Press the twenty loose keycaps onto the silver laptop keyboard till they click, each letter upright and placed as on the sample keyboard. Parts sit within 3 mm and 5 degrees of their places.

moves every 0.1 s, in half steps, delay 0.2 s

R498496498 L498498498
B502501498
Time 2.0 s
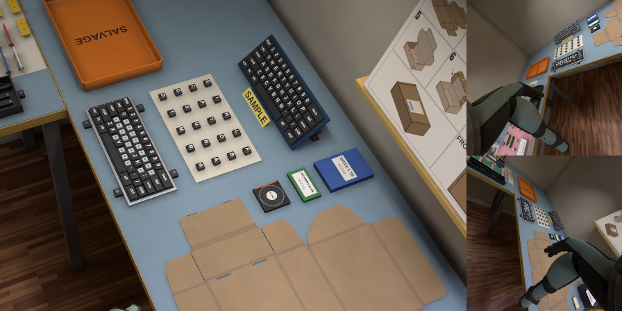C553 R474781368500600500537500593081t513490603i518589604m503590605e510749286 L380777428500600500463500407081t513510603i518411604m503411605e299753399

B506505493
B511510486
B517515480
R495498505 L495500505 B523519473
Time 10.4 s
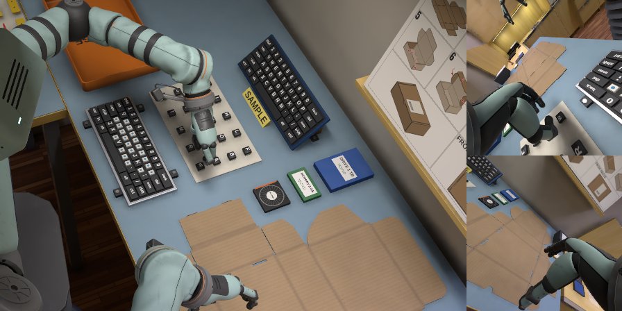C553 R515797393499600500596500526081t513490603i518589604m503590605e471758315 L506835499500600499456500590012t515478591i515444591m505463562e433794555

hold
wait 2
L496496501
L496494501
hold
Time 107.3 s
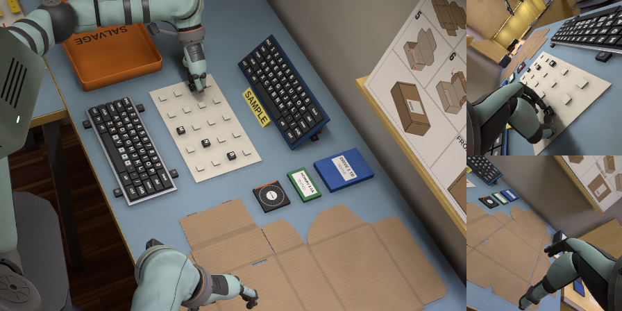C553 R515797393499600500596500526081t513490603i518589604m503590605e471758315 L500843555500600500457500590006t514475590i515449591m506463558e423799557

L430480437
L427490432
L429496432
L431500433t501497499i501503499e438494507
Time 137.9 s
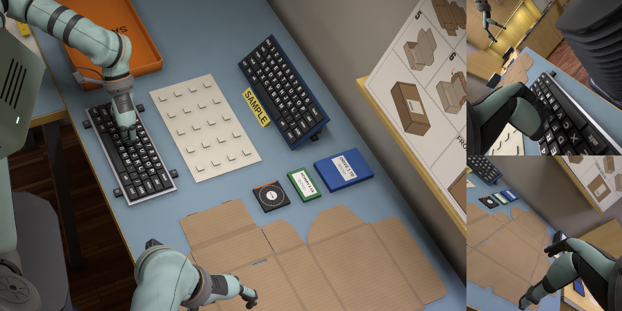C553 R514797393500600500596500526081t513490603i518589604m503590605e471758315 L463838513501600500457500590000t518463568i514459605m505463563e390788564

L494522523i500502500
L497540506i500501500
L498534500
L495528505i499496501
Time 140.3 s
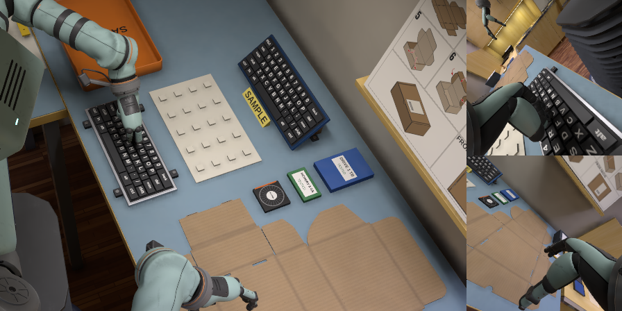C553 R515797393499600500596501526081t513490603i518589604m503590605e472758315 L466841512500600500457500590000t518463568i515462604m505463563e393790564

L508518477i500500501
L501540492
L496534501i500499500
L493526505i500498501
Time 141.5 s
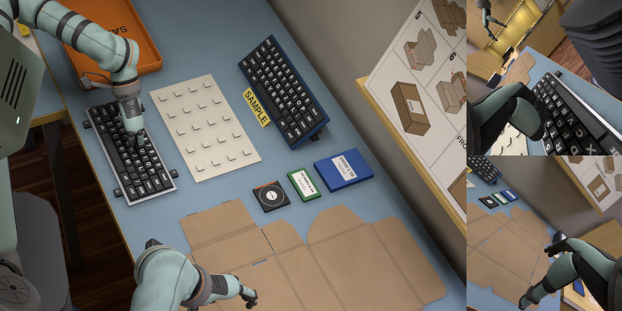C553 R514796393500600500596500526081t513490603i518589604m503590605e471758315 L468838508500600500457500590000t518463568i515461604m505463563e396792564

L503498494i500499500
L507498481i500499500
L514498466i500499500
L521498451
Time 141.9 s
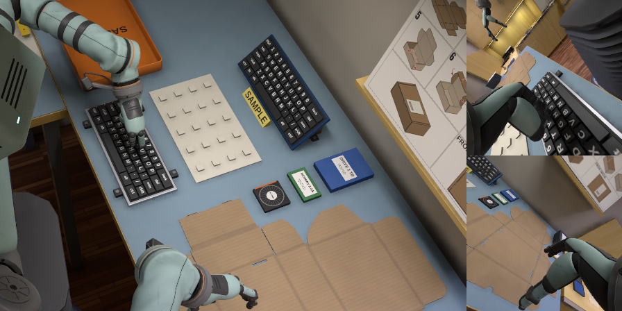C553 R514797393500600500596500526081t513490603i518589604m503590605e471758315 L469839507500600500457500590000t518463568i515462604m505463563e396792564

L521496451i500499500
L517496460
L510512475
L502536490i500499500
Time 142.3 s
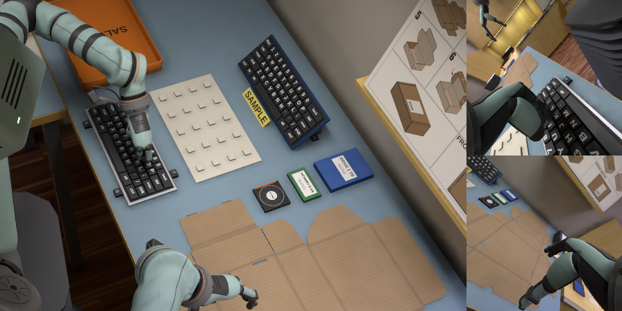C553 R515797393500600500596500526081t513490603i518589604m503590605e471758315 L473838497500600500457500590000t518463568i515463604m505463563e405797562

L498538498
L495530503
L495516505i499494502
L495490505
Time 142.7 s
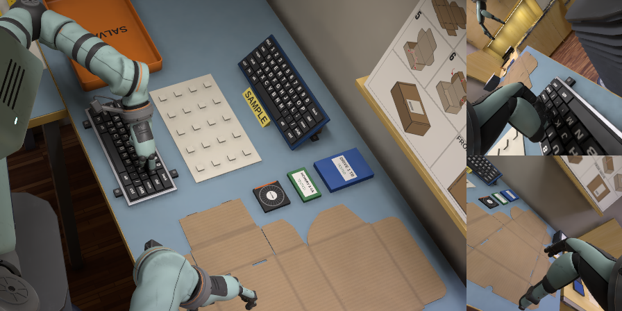C553 R514796392500600500596500526081t513490603i518589604m503590605e471758315 L475841494501600500457501590000t517465568i516467602m505463563e408801560

L506480501i498493503
L529482495i499497501
L532502491
L515532495i500498501
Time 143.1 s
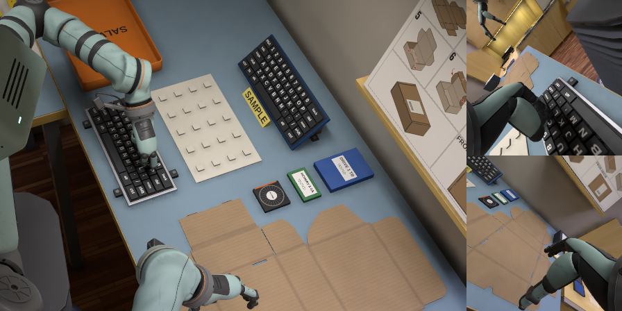C553 R515797393499600500596501526081t513490603i518589604m503590605e472758315 L477839495500600500457500590000t517463568i515462604m505463563e410800561

L502536498i500499501
L497530504i499495502
L495516507i499492503
L494490509i499492503e498498502
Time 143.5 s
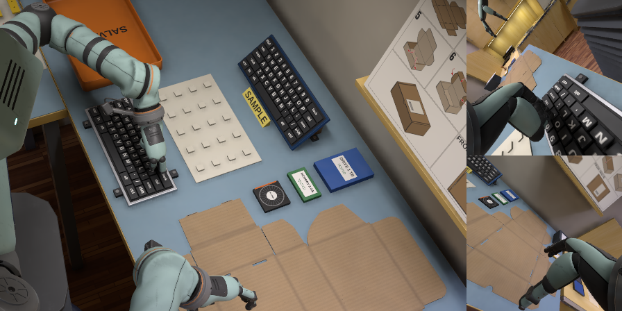C553 R514796392500600500596500526081t513490603i518589604m503590605e471758315 L481841493501600500457501590000t517463568i516467602m505463563e414802559

L491480517i499492503
L483482525i499496501
L481504525i499498501
L490532512
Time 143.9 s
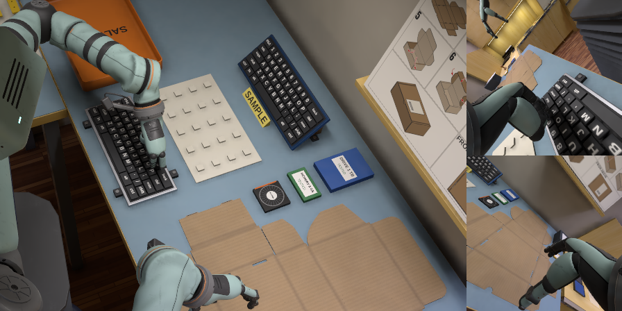C553 R515797393499600500596501526081t513490603i518589604m503590605e472758315 L480839496500600500457500590000t518463568i515461604m505463563e413801559

L498538502i500499500
hold
L495518507
L492494509
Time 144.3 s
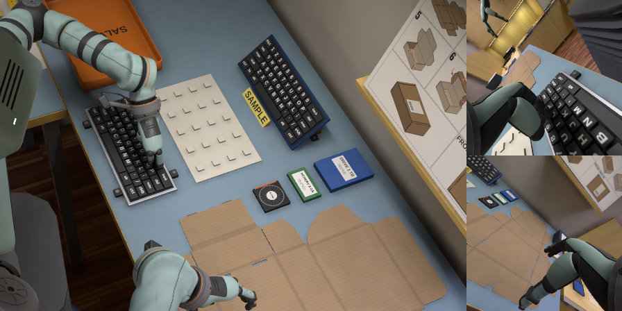C553 R514796392500600500596500526081t513490603i518589604m503590605e471758315 L479841497502600499457501590000t518463568i515464603m505463563e410801560

L489482516i499495502
L485484528
L483504525i500500501
L492532511i500501500
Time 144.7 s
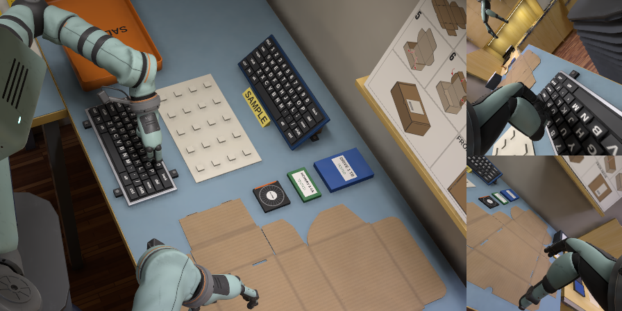C553 R515797393499600500596501526081t513490603i518589604m503590605e472758315 L477839500500600500457500590000t518463568i514459605m505463563e409799561

L498536502
L497534504
L495518505
L493494507i500498501
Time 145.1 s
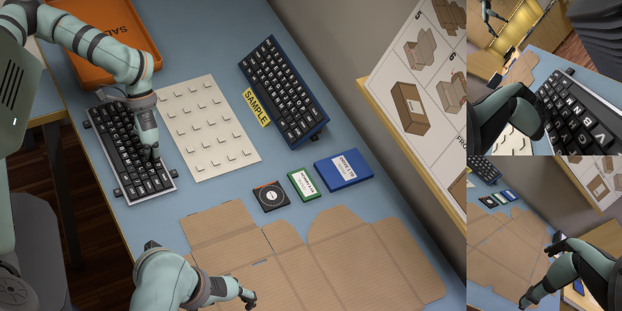C553 R514796392500600500596500526081t513490603i518589604m503590605e471758315 L476841502502600499457501590000t518463568i515462604m505463563e406799561

L489482514i500497501
L485484526
L483504525
L490532510
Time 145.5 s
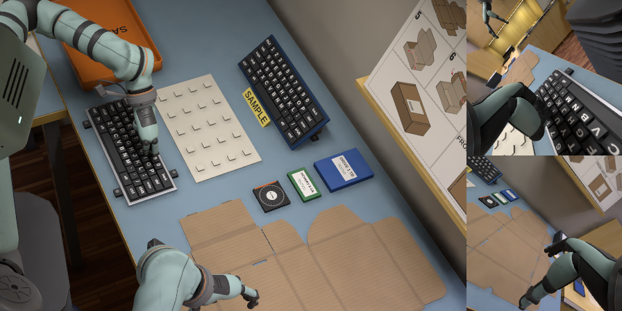C553 R515797393499600500596501526081t513490603i518589604m503590605e472758315 L475839504500600500457500590000t518463568i515460605m505463563e405797562

L500536502
L499532504i499498501
L497518508i499495502e499516496
L496494509
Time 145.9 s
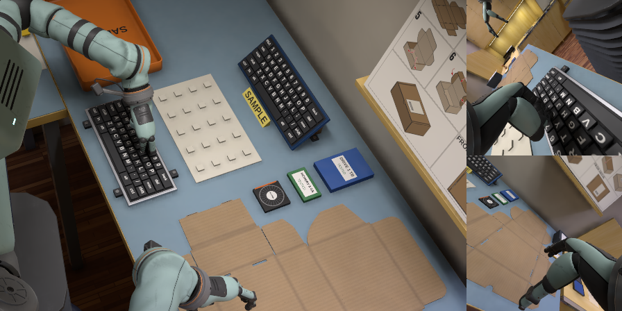C553 R514796392500600500596500526081t513490603i518589604m503590605e471758315 L474841506501600500457501590000t517463568i515464603m505463563e402796563

L497482508
L498484500i499497501
Li499500500
L496494497i500501500
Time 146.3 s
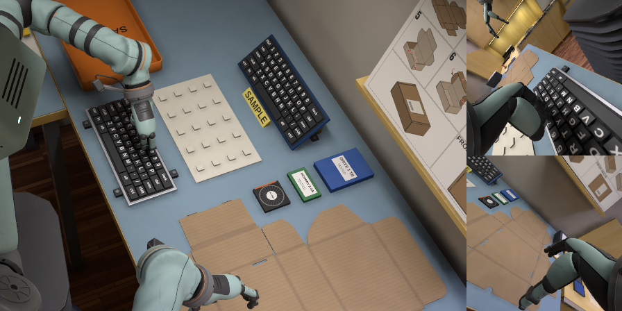C553 R515797394499600500596501526081t513490603i518589604m503590605e472758315 L474839507500600500457500590000t518463568i514459605m505463563e402795563

hold
L494498509
L488498524
L485510526
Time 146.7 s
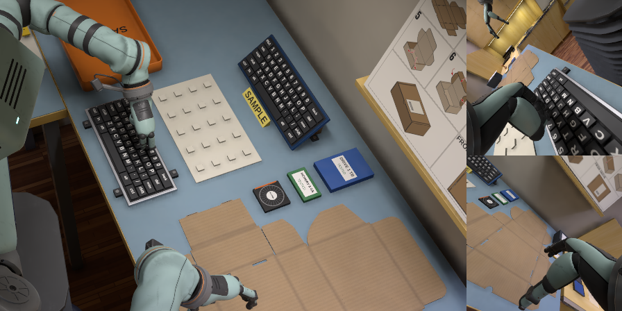C553 R514797393500600500596500526081t513490603i518589604m503590605e471758315 L474839507500600500457500590000t518463568i514460605m505463563e402795563

L492534513
L498538502
L495532503
L495518507
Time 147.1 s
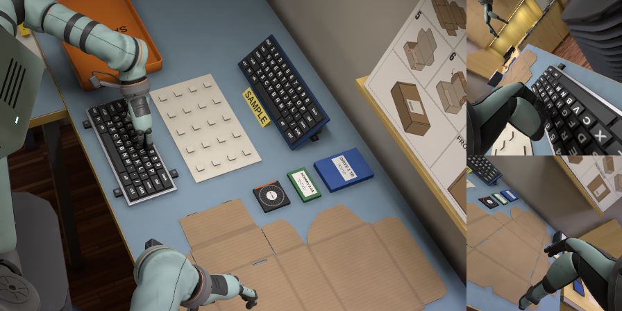C553 R514796393500600500596500526081t513490603i518589604m503590605e471758315 L472841510501600499457501590000t518463568i515462604m505463563e398794563

L493492507i499495502
L489482514i499495502
L485482526
L484504523i500499500
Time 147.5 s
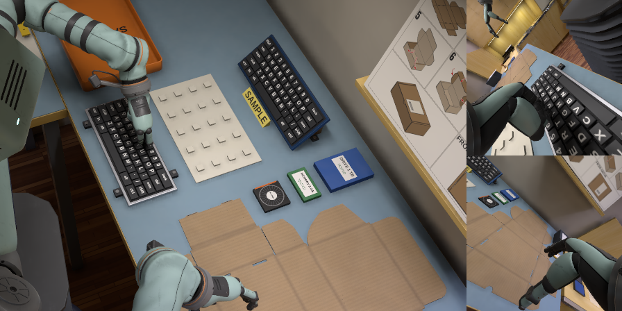C553 R515797393499600500596501526081t513490603i518589604m503590605e472758315 L472840511500600500457500590000t518463568i514460605m505463563e398794563

L490534510i500501500
L498538502
L497532504
L495518507
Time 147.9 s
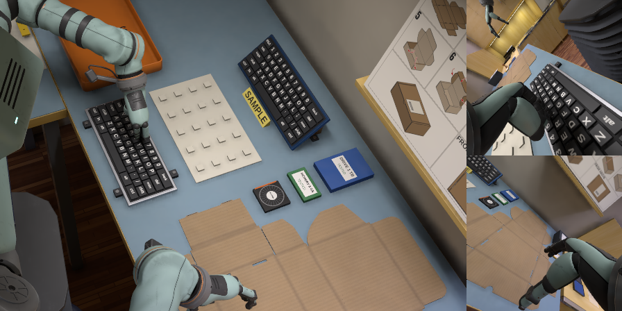C553 R514796392500600500596500526081t513490603i518589604m503590605e471758315 L470841515501600499457501590000t518463568i515461604m505463563e394792564

L492492509
L489482516i499495502
L485484526i500498501
L484504523i500499500
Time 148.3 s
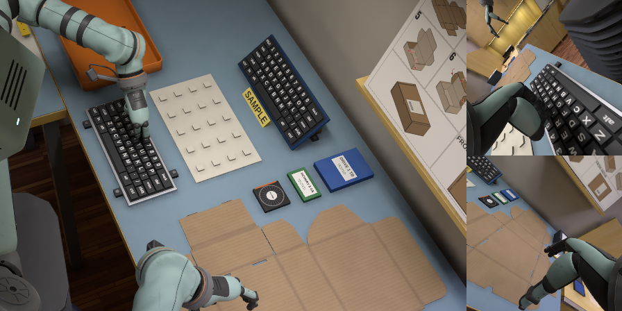C553 R515797393499600500596501526081t513490603i518589604m503590605e472758315 L470840516500600500457500590000t518463568i514460605m505463563e395791564

L490532510i500501500
L498536502
L497534504
L495518507
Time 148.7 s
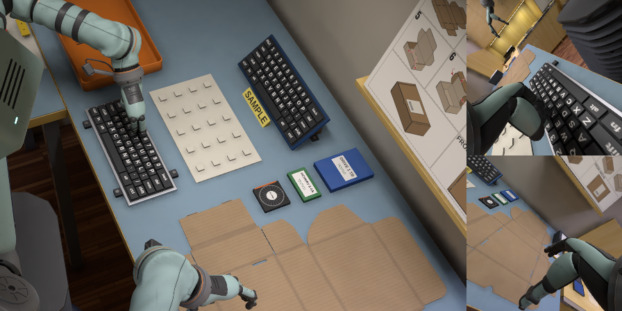C553 R514796392500600500596500526081t513490603i518589604m503590605e471758315 L468841519501600499457501590000t518463568i515461604m505463563e391789564

L492494511
L489482516
L485484526i500499500
L486502524
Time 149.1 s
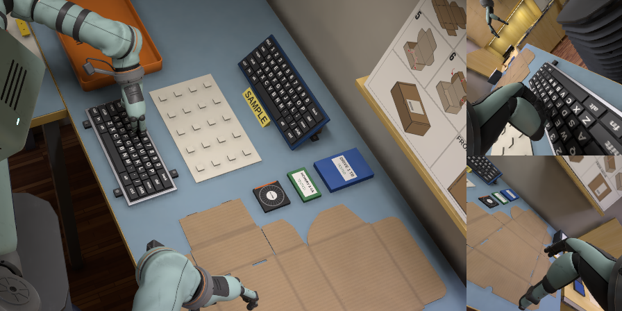C553 R515797393499600500596501526081t513490603i518589604m503590605e472758315 L468840520500600500457500590000t518463568i514460605m505463563e391789564

L492532511
L498538502i500500501
L495532503i499496502
L493518507i499496502
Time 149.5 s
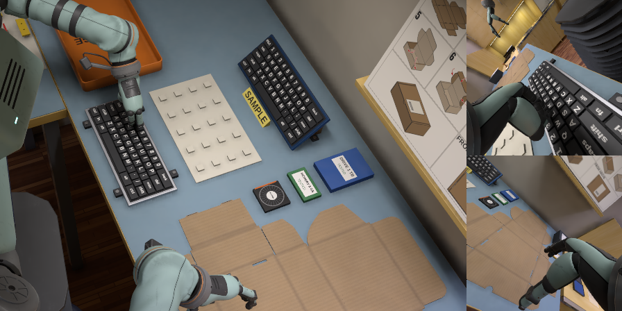C553 R514796392500600500596500526081t513490603i518589604m503590605e471758315 L466841523501600500457501590000t518463568i515462603m505463563e388787564

L492492509
L489482514i499495502
L483484525i500497501
L484502523i500499500
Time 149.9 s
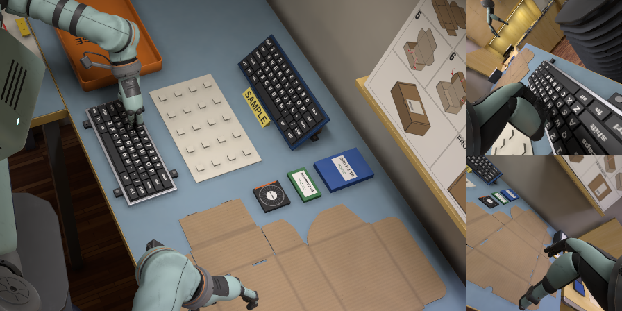C553 R515797393499600500596501526081t513490603i518589604m503590605e472758315 L466840524500600500457500590000t518463568i515460604m505463563e389786564

L492532509
L498538502i500501500
L495532503
L495518507i500498501
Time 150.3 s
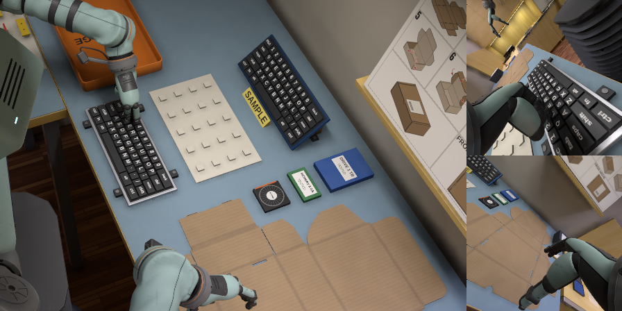C553 R514796392500600500596500526081t513490603i518589604m503590605e471758315 L464841527501600499457501590000t518463568i515463604m505463563e386785564

L492494509i499496501
L493482507i499495502
L496482501
Li500498501
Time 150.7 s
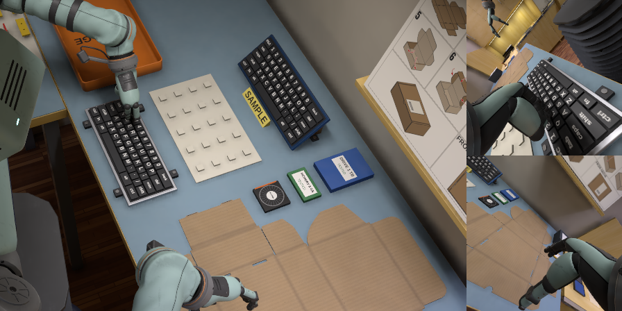C553 R515797393499600500596501526081t513490603i518589604m503590605e472758315 L464840528500600500457500590000t518463568i515461604m505463563e386784564

hold
hold
hold
L498478502
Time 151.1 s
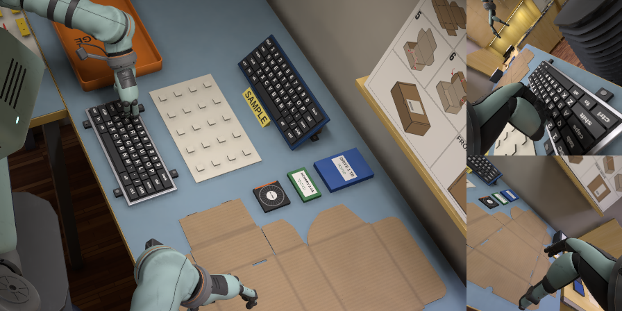C553 R514796393500600500596500526081t513490603i518589604m503590605e471758315 L463838528500600500457500590000t518463568i515459605m505463563e385783565

L497452506e498476502
L494432521
L493422541
L491428561
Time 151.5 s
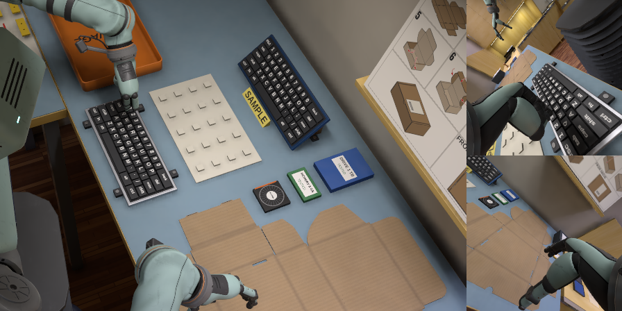C553 R514797393500600500596500526081t513490603i518589604m503590605e471758315 L463832530501600500457500590000t518463568i515459605m505463563e385779565

L489442575
L488462567
L491478551
L493488527
